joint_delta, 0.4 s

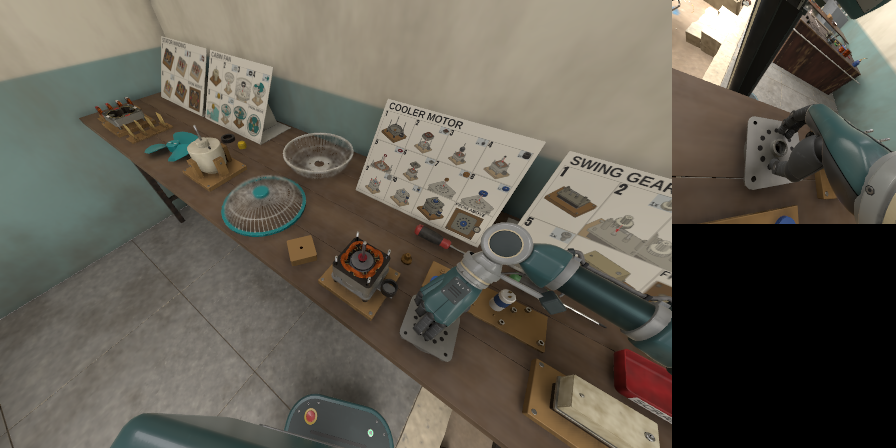R joints 57 64 -71 118 110 -84 -86, 330 -160 41, -1 1 -100, -71 70 1, 42, tips 15 18 124, 24 75 125, 6 75 125, -10 40 66, -21 39 60. Torso joints 642. Base. Camera 129 12 559, 63 13 -76, 20 -98 0

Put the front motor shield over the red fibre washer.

R495499498497493505496501t500500500i500500500m500500500r500500501l500500500 B500500500
